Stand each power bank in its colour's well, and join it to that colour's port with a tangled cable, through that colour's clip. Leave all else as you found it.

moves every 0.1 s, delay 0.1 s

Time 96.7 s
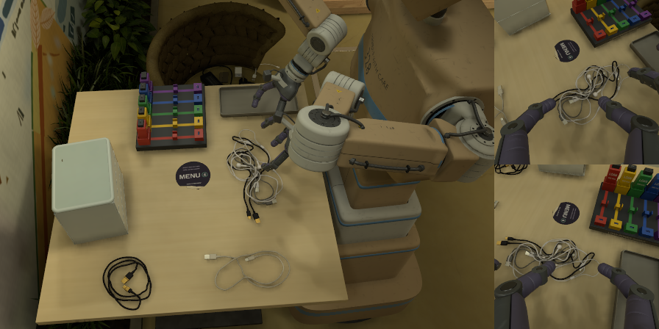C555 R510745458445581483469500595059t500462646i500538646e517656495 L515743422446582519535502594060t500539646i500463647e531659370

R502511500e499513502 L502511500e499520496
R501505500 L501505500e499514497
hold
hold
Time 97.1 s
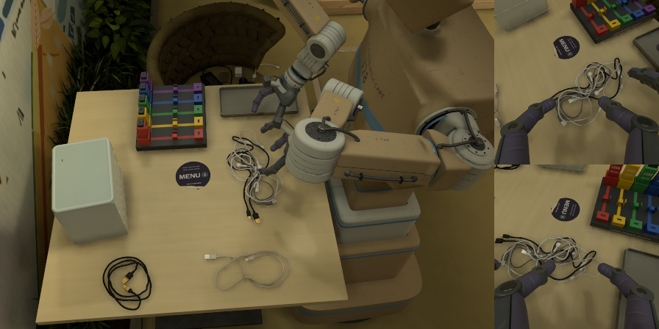C555 R510749458445581483469500595059t500462646i500538646e517661495 L515747422446582519535502594060t500539646i500463647e530667370

hold
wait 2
Lt500502500i500497500
Lt500512503i500488502
Lt500522503i500475502
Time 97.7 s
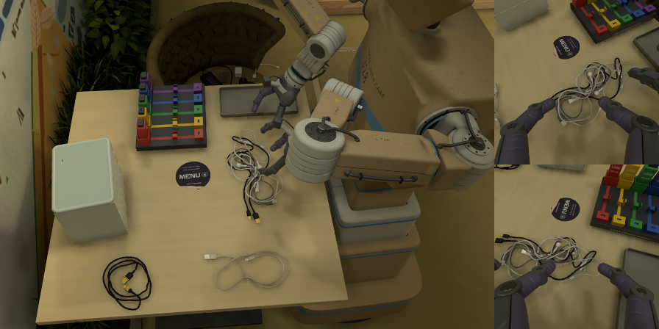C555 R510749458445581483469500595059t500462646i500538646e517661495 L515747422446582519535502594062t500540646i500461647e530667370

Lt500530500i500469500
Li500475498
Lt500514497
Li500495498
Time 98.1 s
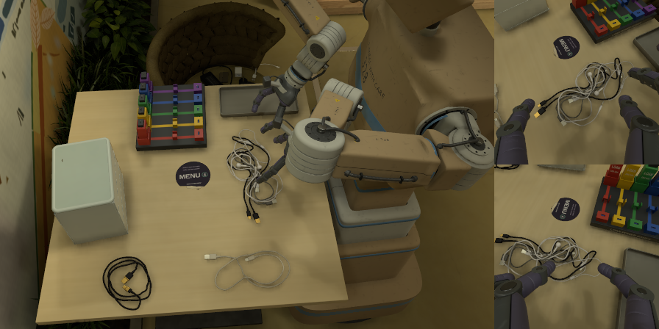C555 R510749458445581483469500595059t500462646i500538646e517661495 L515747422446582519535502594121t500569648i500431648e530667370

hold
Lt500500499i500501500
Lt500491500i500518500
Lt500477505i500533503
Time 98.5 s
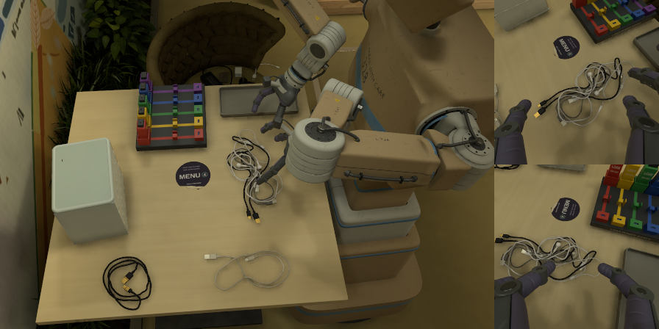C555 R510750458445581483469500595059t500462646i500538646e517661495 L515747422446582519535502594126t500574646i500427647e530667370

Lt500464506i500547500
Lt500466503i500537498
Lt500477499
Lt500485497i500510498
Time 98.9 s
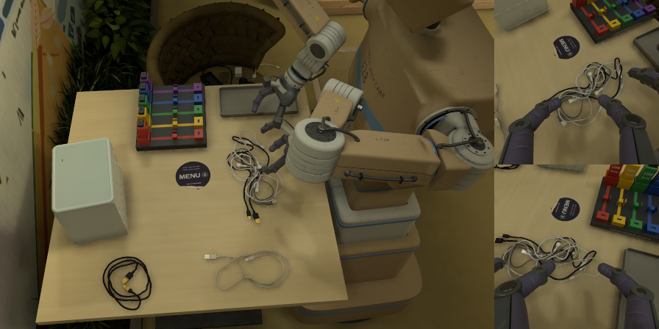C555 R510750458445581483469500595059t500462646i500538646e517661495 L515747422446582519535502594045t500535652i500474648e530667370

Lt500487495
Lt500491496
hold
hold
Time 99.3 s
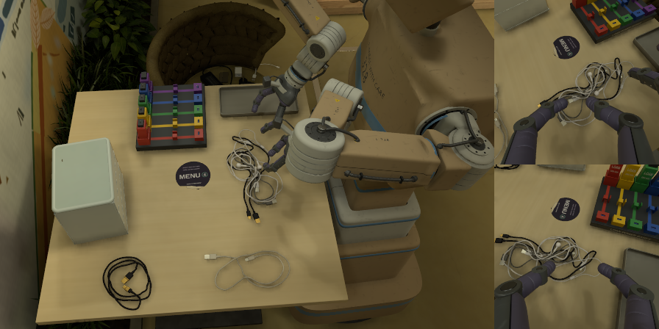C555 R510750458445581483469500595059t500462646i500538646e517661495 L515747422446582519535502594024t500521646i500480647e530667370

L502500501503496498500t500511497i500486495e501496498
L502502502506491496500t500511492i500488484e502491501
L502505503510485494500t500510485e503486502
L502507504513480492500t500502487i500499490e503486501
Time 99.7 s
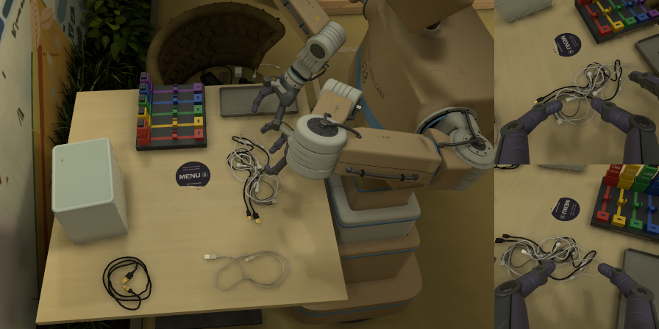C555 R510750458445581483469500595059t500462646i500538646e517661495 L516749423447583519526495597041t500529641i500472637e531665370

L503508504515476490500t500499492i500506497e501496498
L503508505516475489500i500512499
R502499500 L503509505516474488500t500498499i500513500
L502509505515473488500t500495500i500507500
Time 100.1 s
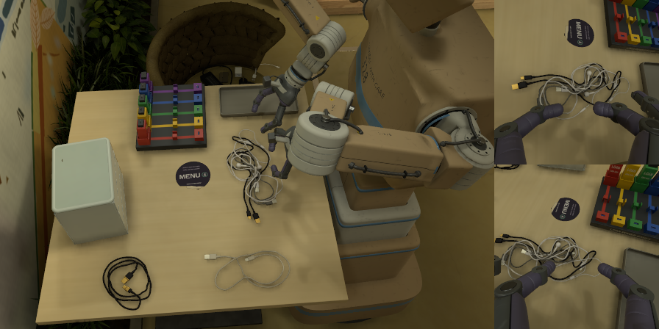C555 R510750458445581483469500595059t500462646i500538646e517661495 L516753425454587520487472595035t500529630i500478631e531663371

L502509505514472489500t500488500i500505500
L503509505513472489500t500496499i500504498
L503508505513472489500t500490495i500517490
L503508505512472489500t500498500i500502500
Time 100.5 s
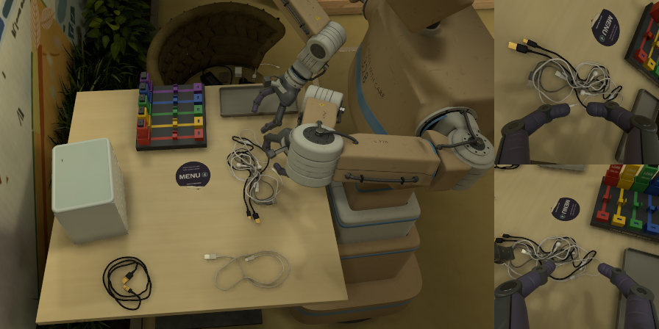C555 R510750458445581483469500595059t500462646i500538646e517661494 L517757427462590520444460573019t500521630i500485630e530669369

L502509505512472488500t500498501
L502509505511472488500t500498502
L502509505510471489500t500496498i500505497
L503509505510472489500t500497500i500498500
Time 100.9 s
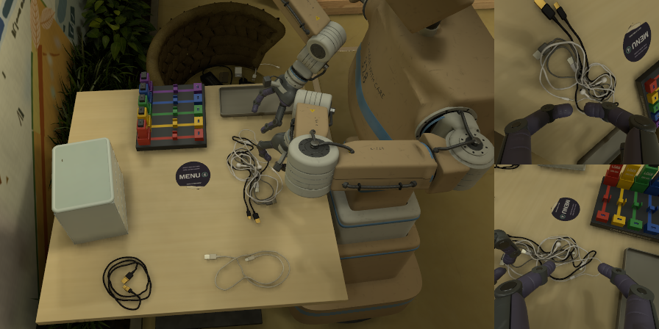C555 R510750458445581483469500595059t500462646i500538646e517661494 L518762429470593520413464534012t500516630i500487630e529675367

L503509505509471488500t500499501i500498501
L502508505508471488500
L502508506508471489500e500510501
L503508506507471489500
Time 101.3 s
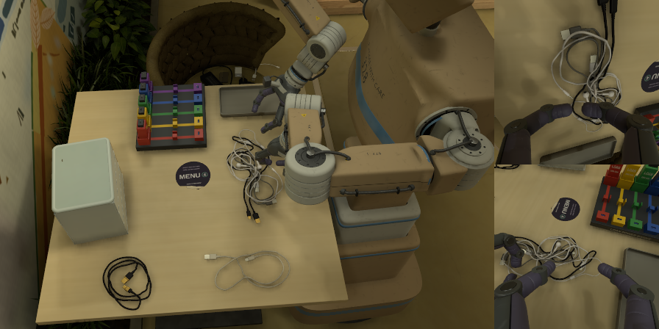C555 R510750458445581483469500595059t500462646i500538646e517661494 L519766431478595521403480489011t500514630i500487630e529682367

L503508507506473489500
L504508508505475490500
L503507508503483493500
L503505506502490496500
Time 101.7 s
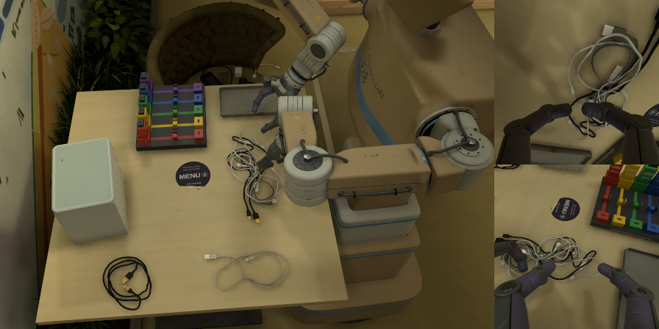C555 R510750458445581483469500595059t500462646i500538646e517661494 L520771434485597521413497451011t500514630i500486631e529687369

L503502503
L502500501
L501499500500500500500
hold
L501499500
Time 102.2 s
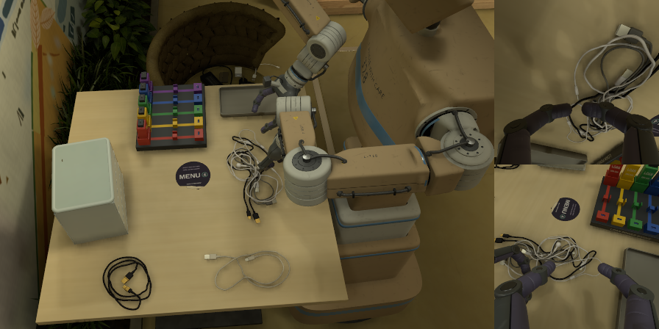C555 R510750458445581483469500595059t500462646i500538646e517661494 L521772436486597521416500446011t500514630i500486631e530689370

L500504501
L500510501
L499514502
L499516502
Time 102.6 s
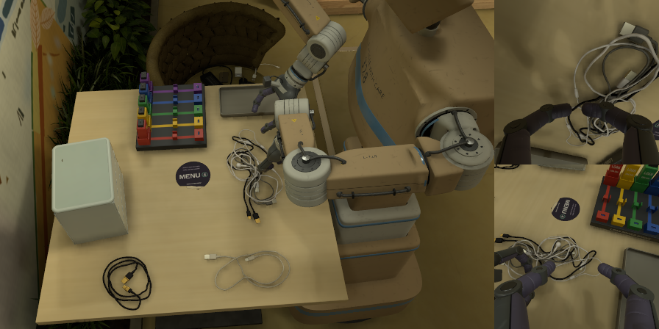C555 R510750458445581483469500595059t500462646i500538646e517661494 L520775436487597521416500446011t500514630i500486631e530690371

L500514501501500501500
L501512500
L501508500
L501505500
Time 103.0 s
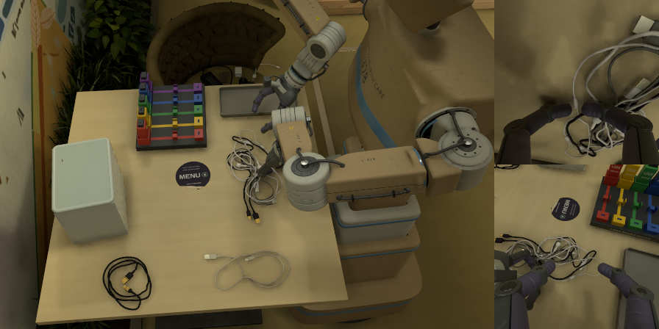C555 R510750458445581483469500595059t500462646i500538646e517661494 L520782436486597522416500446011t500514630i500486631e531695371

hold
hold
Lt500495500i500505500
hold
hold
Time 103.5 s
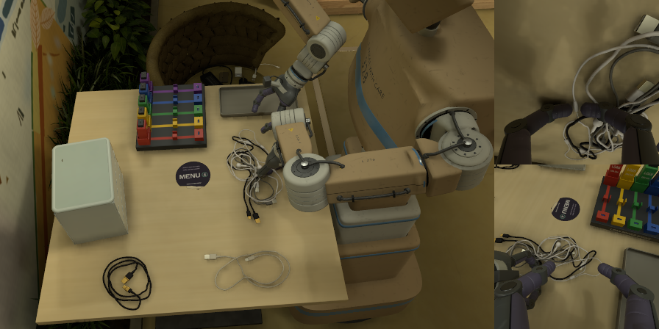C555 R510750458445581483469500595059t500462646i500538646e517661494 L520782437486596522416500446007t500512630i500488630e531696371

Lt500497501i500504501
Lt500497498i500507497
Lt500489491i500520486
Lt500481484i500529474
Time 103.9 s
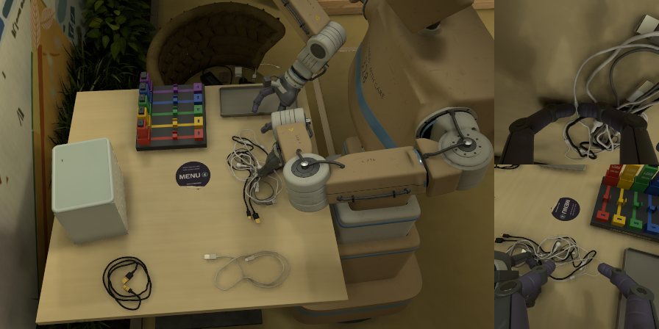C555 R510750458445581483469500595059t500462646i500538646e517661494 L520782437486596522416500446001t500509630i500491630e531696371

Lt500479483i500531471
Li500532470
Lt500479482
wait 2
L501496499
L501492499
